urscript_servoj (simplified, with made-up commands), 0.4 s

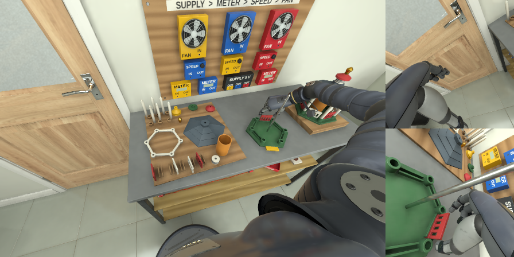R joints 78 81 -106 54 151 -60 -118, 468 -631 66, 26 -12 -96, 48 88 2, 44, tips 15 5 125, 15 83 126, 6 44 69, -10 41 61, -21 41 55. L joints 98 88 -73 131 81 -82 44, 421 339 312, 0 0 -100, -100 0 0, 96, tips 15 12 123, 21 -106 124, 4 -106 125, -13 -107 122, -28 -104 102. Torso joints 714. Base. Camera 121 -32 602, 59 -27 -76, -41 -91 0
right: servoj([1.3593, 1.4059, -1.8494, 0.9393, 2.6427, -1.0500, -2.0594])
right: rq_move(139)
right: set_thumb([0.015, 0.005, 0.125])
right: set_index([0.015, 0.083, 0.126])
right: set_middle([0.006, 0.044, 0.069])
right: set_ring([-0.010, 0.041, 0.061])
right: set_little([-0.021, 0.041, 0.055])
left: servoj([1.7110, 1.5309, -1.2756, 2.2937, 1.4165, -1.4271, 0.7716])
left: rq_move(0)
left: set_thumb([0.015, 0.012, 0.123])
left: set_index([0.021, -0.106, 0.124])
left: set_middle([0.004, -0.106, 0.125])
left: set_ring([-0.013, -0.107, 0.122])
left: set_little([-0.028, -0.104, 0.102])
set_torso([0.714])
set_base([0.000, 0.000, 0.0000])

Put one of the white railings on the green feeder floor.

right: servoj([1.5357, 1.5110, -1.7410, 1.1137, 2.3639, -1.1295, -1.7703])
right: rq_move(127)
right: set_thumb([0.015, 0.004, 0.125])
right: set_index([0.015, 0.090, 0.126])
right: set_middle([0.006, 0.044, 0.074])
right: set_ring([-0.010, 0.040, 0.064])
right: set_little([-0.021, 0.040, 0.058])
left: servoj([1.7106, 1.5304, -1.2759, 2.2929, 1.4162, -1.4267, 0.7712])
set_base([0.000, 0.000, -0.0003])
